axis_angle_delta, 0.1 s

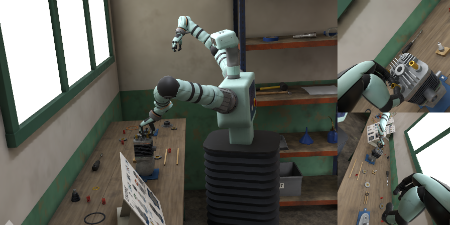R 440 -440 551, 8 -3 -100, 34 94 0, 12, tips 14 22 91, 14 57 92, 6 36 63. L 413 237 221, 0 0 -100, -99 -17 0, 1, tips 16 -29 91, 15 -47 92, 6 -38 53. Base. Camera -304 1953 886, 31 -91 -28, -95 -31 -7

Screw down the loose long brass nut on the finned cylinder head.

right position: 0.0 0.1 0.0; rotation: -0.80 -0.60 -0.07 0.1; gripper: 1.2; thumb: 0.0 -0.1 0.0; middle: 0.0 0.0 -0.1
left position: 0.0 0.2 0.0; rotation: 0.03 0.03 -1.00 2.0; gripper: 0.0; thumb: -0.1 -1.9 -1.2; index: 0.5 2.0 -1.8; middle: 0.0 0.0 0.0
base: 0.0 0.0 0.0
